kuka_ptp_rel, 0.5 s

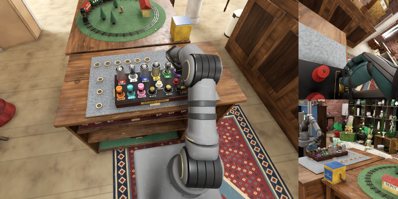R joints 11 48 7 80 141 -76 -45, 494 -145 89, 0 0 -100, -54 -84 0, 20, tips 13 21 105, 18 54 105, 3 52 105. Torso joints 520. Base. Head -9 56. Camera 10 148 725, 55 -8 -83, -15 -99 0

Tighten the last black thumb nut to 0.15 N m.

PTP_REL {A1 0.36, A2 2.04, A3 -0.09, A4 -3.84, A5 2.47, A6 -3.67, A7 3.06}
GRIP(31.2)
SET_thumb({thumb_x -0.5, thumb_y -9.8, thumb_z 0.2})
SET_index({index_x 0.3, index_y 8.0, index_z 0.3})
SET_middle({middle_x -0.2, middle_y 10.4, middle_z 0.5})
